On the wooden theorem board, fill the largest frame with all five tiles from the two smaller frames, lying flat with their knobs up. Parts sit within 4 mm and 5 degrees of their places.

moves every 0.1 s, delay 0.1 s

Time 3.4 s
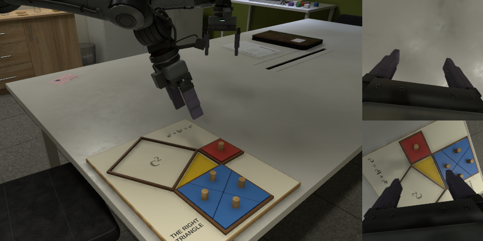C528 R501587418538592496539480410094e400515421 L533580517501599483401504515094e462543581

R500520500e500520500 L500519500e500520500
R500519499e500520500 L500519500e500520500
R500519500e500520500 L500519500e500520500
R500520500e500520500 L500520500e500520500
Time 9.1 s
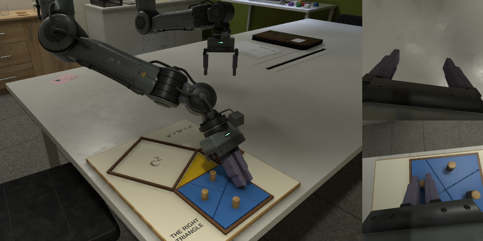C528 R533614386547575453430500429015e425545437 L533597517501599483401504515094e462562581

R498482500e492500497
R496473500
R485473503
R470481509
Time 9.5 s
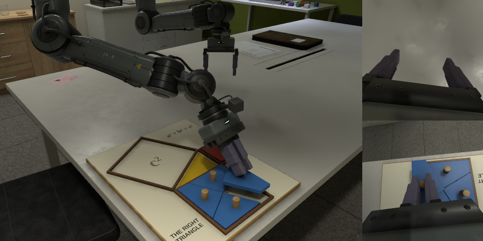C528 R530604387547575453430500429015e419545434 L533597517501599483401504515094e462562581

R457490513
R452496515e449501500
R452499515e450498502
R453500515e451493500
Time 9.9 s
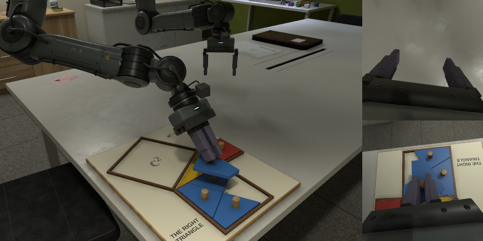C528 R510601393547575453430500429015e397545434 L533597517501599483401504515094e462562581

R453500514e452488499
R452501514e453484500
R452501514e455479499
R453501514e457475498
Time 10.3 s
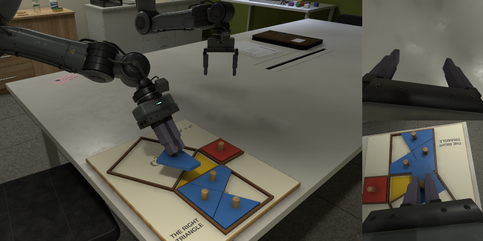C528 R489601399547575453430500429015e376538433 L533597517501599483401504515094e462562581

R453501514e459472499
R453503514e462470499
R459509512e471477502
R471517509
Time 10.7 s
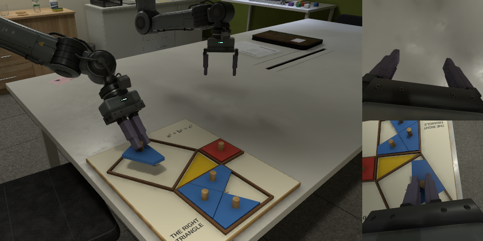C528 R469603405547575454430500429015e360526433 L533597517501599483401504515094e462562581

R484521506
R494520502
R499513500
R500505500
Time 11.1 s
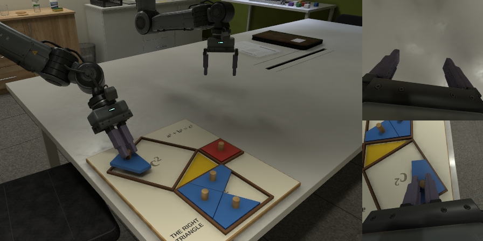C528 R465611406547575453430500429015e359527435 L533597517501599483401504515094e462562581

R500501500
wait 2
R500501500
R500503499
R500505499
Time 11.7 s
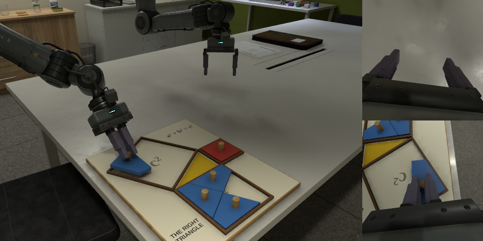C528 R464611406547575453430500429015e359528435 L533597517501599483401504515094e462562581

R501505500499500500500
R500505500
R499504500
R498503499
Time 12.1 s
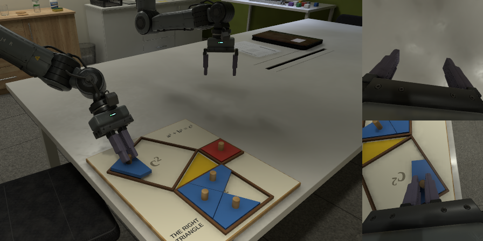C528 R464614406547575453430499429015e359529436 L533597517501599483401504515094e462562581

R499503499
R499503500
hold
hold
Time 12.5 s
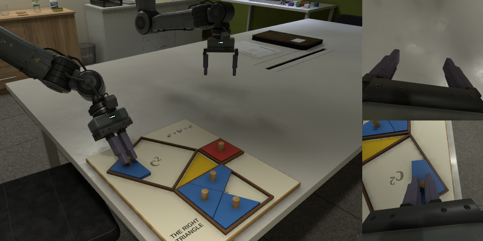C528 R464615406547575453430500429015e359529436 L533597517501599483401504515094e462562581

R499501500500500500525
hold
hold
hold
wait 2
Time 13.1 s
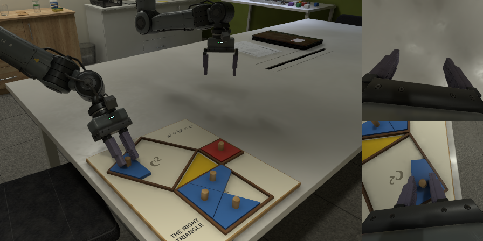C528 R464615406547575453430500429040e359529436 L533597517501599483401504515094e462562581

hold
hold
R501493500
R501482500
R508476495
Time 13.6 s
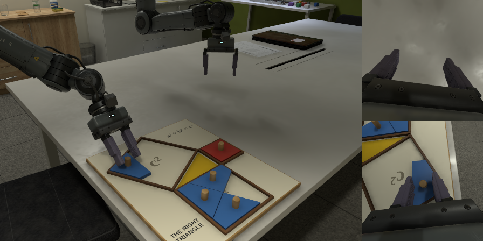C528 R464611406547575453430500429040e359527435 L533597517501599483401504515094e462562581

R521477487e509501493
R535482480e520513494
R543491476e531521495
R547497473e539525496
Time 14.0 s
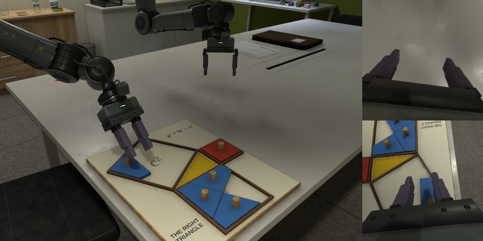C528 R478604398547574453430499429040e367531432 L533597517501599483401504515094e462562581

R547500473501499500500e543523497
R547500473e545520497
R547499473500499500500e548516497
R547500474500499500500e550512497
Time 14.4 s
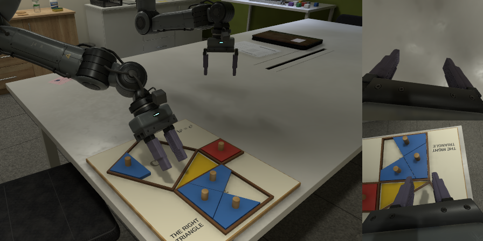C528 R499604386548575454431500428040e387541431 L533597517501599483401504515094e462562581

R547500474e551507497
R545500474500499500500e551503497
R541500476e548499498
R533504481500499500500e542497499
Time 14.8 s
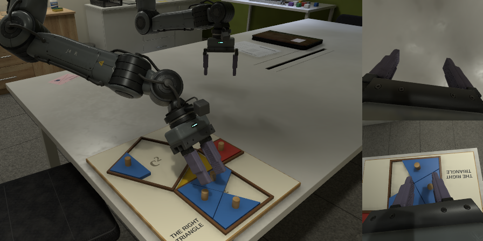C528 R519604375548575455432500427040e410542430 L533597517501599483401504515094e462562581

R524508486
R513508492
R504504497
R500501499500500500500
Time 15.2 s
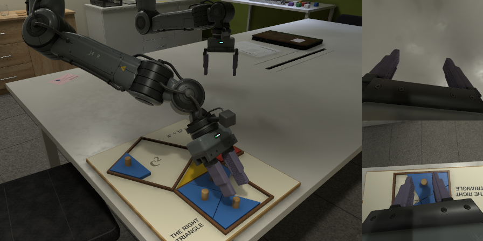C528 R526607371548575455432500426040e420541430 L533597517501599483401504515094e462562581

hold
hold
R502505498
R503510497
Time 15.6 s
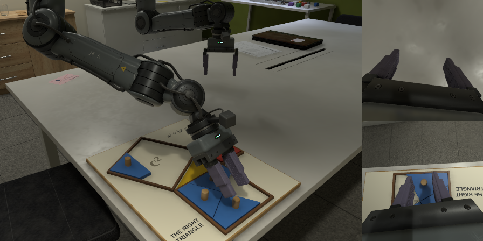C528 R526608370548575455432500426040e421541430 L533597517501599483401504515094e462562581

R504513497
R503514498
R501512499
R500509500
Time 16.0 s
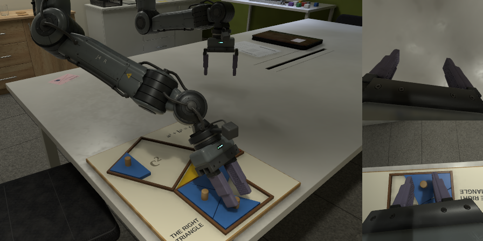C528 R527613369548575455432500426040e425541431 L533597517501599483401504515094e462562581

R500505500
R499502500
hold
hold
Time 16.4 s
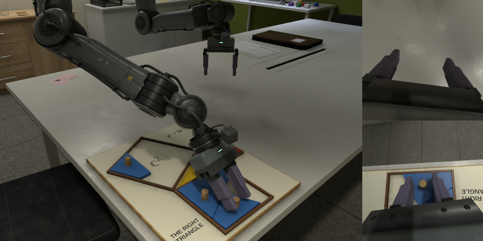C528 R527615370549575455432500426040e425541432 L533597517501599483401504515094e462562581

R500500500500500500460
hold
hold
hold
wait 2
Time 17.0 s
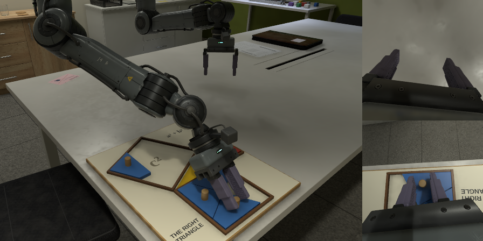C528 R527615370549575455432500426018e425541432 L533597517501599483401504515094e462562581

hold
hold
R500499500
R500493500
R500485500
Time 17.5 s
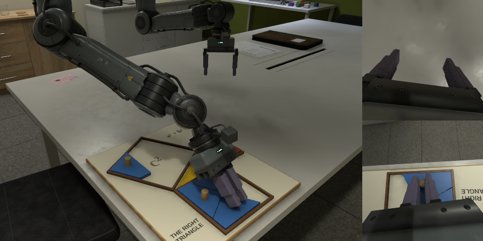C528 R527613370549575455432500426015e424541431 L533597517501599483401504515094e462562581

R498476502
R494471507
R482476520e467506500
R470486533
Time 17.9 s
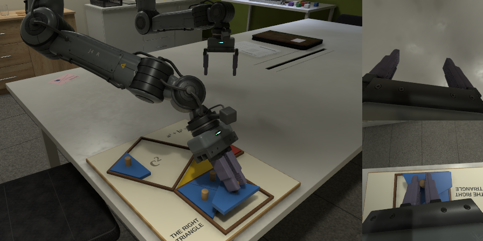C528 R524602374548575455432500426015e415541430 L533597517501599483401504515094e462562581

R464495541
R464499541
R465500540e455500507
R464501541e457498507
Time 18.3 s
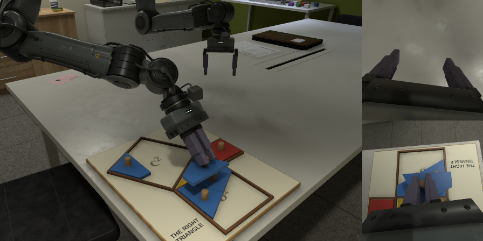C528 R508601392549575455432500426015e394543432 L533597517501599483401504515094e462562581

R463502542e459493505
R464501541e462488502
R465500541e465485500
R464501541e469483499
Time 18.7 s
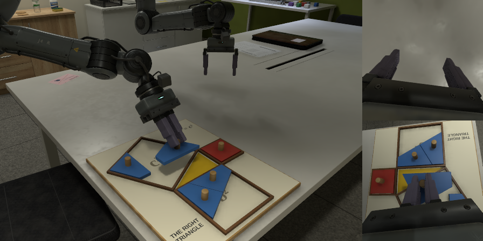C528 R491601410549575455432500426015e377538433 L533597517501599483401504515094e462562581

R464502541e473482498
R466504540e480485498
R473513531
R482521520
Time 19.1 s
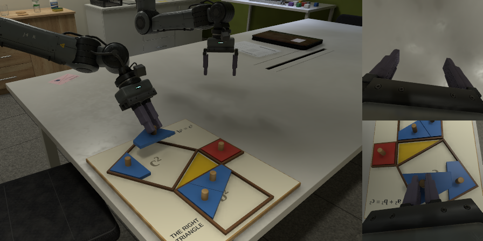C528 R477604427548575456432500426015e368532432 L533597517501599483401504515094e462562581

R492521510
R498517503
R500509500
hold
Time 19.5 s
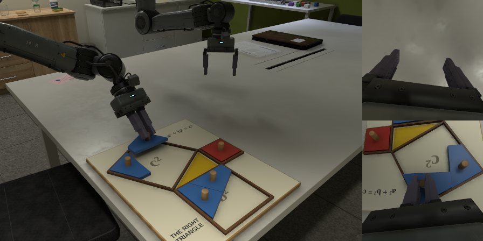C528 R474611429549575455432500426015e368535435 L533597517501599483401504515094e462562581

R500500500
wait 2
R500502499
R500505499
R500506500
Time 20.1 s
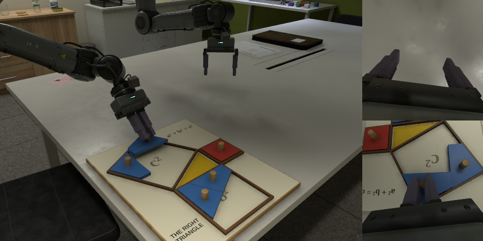C528 R474612429548575455432500426015e368535435 L533597517501599483401504515094e462562581

R500505500
R499504501
R498504502
R499504502
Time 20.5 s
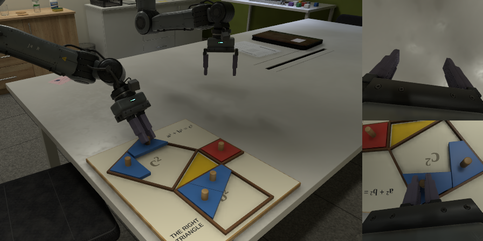C528 R474614429548575455432500426015e369536436 L533597517501599483401504515094e462562581

R499503501
hold
hold
R500500500500500500525
hold
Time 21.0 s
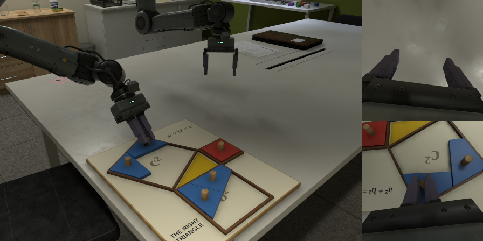C528 R474615430548575455432500426015e369536436 L533597517501599483401504515094e462562581

hold
hold
hold
hold
hold
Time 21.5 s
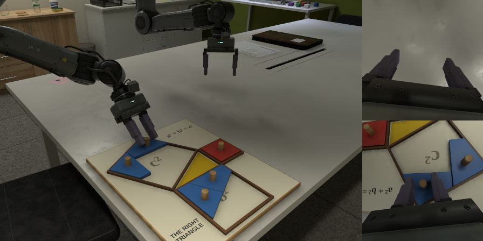C528 R474615430548575455432500426040e369536436 L533597517501599483401504515094e462562581

hold
R500495500
R500485500
R504478493
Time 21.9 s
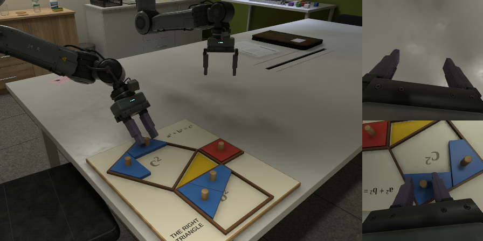C528 R474612430549575455432500426040e368535435 L533597517501599483401504515094e462562581

R511476482
R519481471e504495492
R525490464e509503497
R527497461e515509498
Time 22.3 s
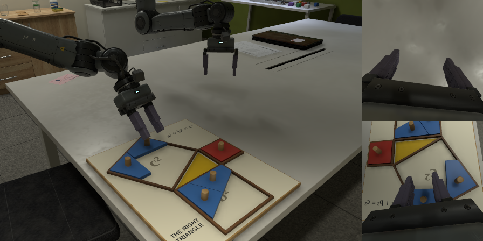C528 R481604418548575455432500426040e370533432 L533597517501599483401504515094e462562581

R528499459e519511498
R527500459e522511498
R527500459e525510498
R527499459e528508497
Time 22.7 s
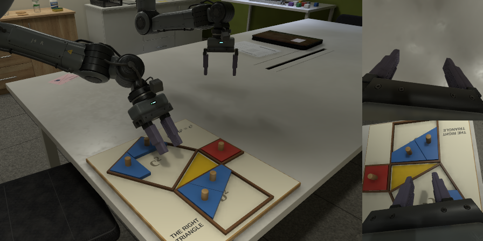C528 R494604400549575455432500426040e380538431 L533597517501599483401504515094e462562581

R527499460e530507496
R526500461500499499500e530505495
R524502464e530504495
R519504471
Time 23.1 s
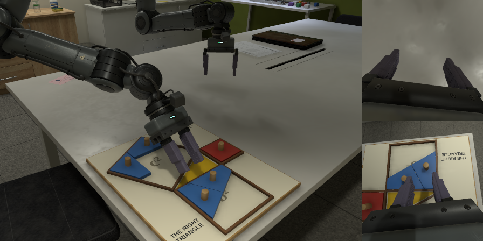C528 R505604383549575456433501426040e394540429 L533597517501599483401504515094e462562581

R514507480
R508507488
hold
hold
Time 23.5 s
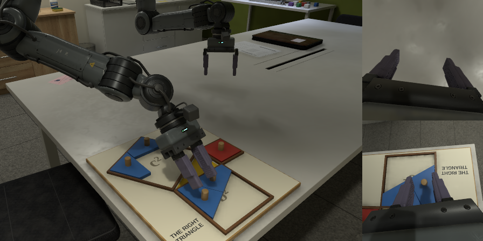C528 R510607377549575456433501426040e400541428 L533597517501599483401504515094e462562581

R499500500
hold
R501503499
R503508498
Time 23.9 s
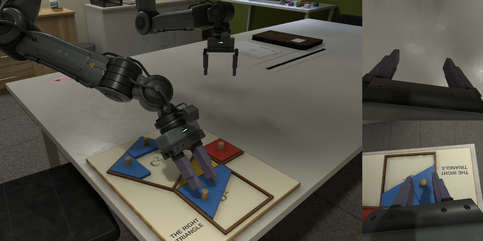C528 R510607377549575456433500426040e401541428 L533597517501599483401504515094e462562581

R504512497499500500500
R503514497
R502514499
R501510499
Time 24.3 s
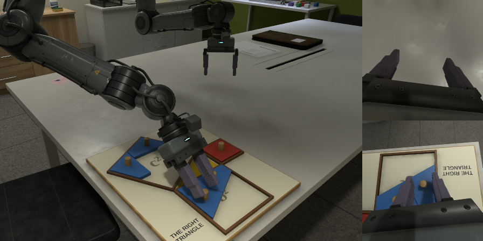C528 R511613376549574455433500426040e404542429 L533597517501599483401504515094e462562581

R500507500
R499503500
hold
hold
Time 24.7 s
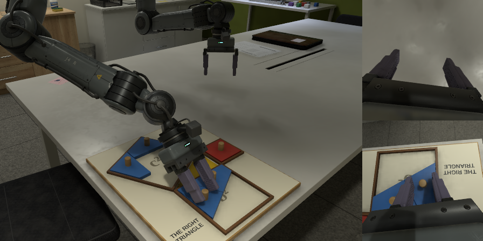C528 R511615376549574455433500426040e404542430 L533597517501599483401504515094e462562581

hold
R500500500500500500460
hold
hold
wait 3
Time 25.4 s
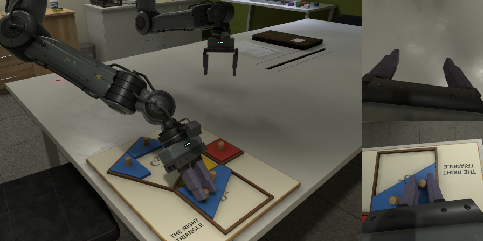C528 R511615376549574455433500426015e404542430 L533597517501599483401504515094e462562581

hold
hold
R500496500
R500490500
R500482500
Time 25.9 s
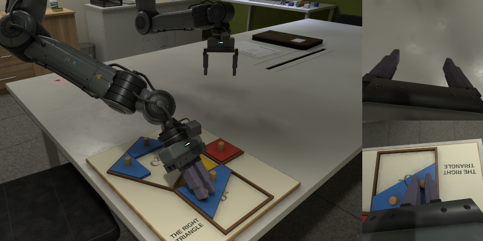C528 R511614376549574455433500426015e404542429 L533597517501599483401504515094e462562581

R499475503
R496474513e486498499
R491479528
R488489540
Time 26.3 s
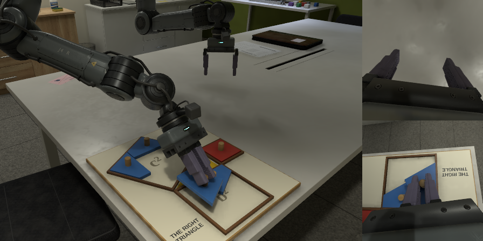C528 R510603380549574455433500426015e397540429 L533597517501599483401504515094e462562581

R487496544
R486499544
R486500545
R486502545e483501507
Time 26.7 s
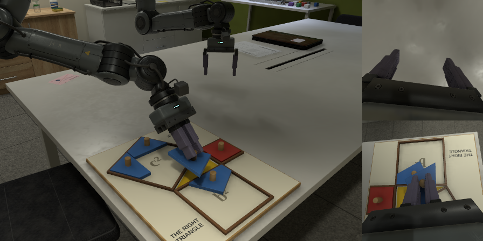C528 R503601399549574455433500426015e387540430 L533597517501599483401504515094e462562581

R487504545
R489509538
R492517526
R496521514
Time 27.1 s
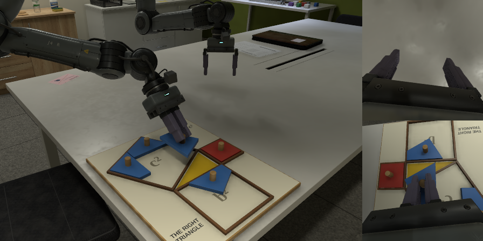C528 R498604417549574455433500426015e384540432 L533597517501599483401504515094e462562581

R499518506
R500512501
hold
hold
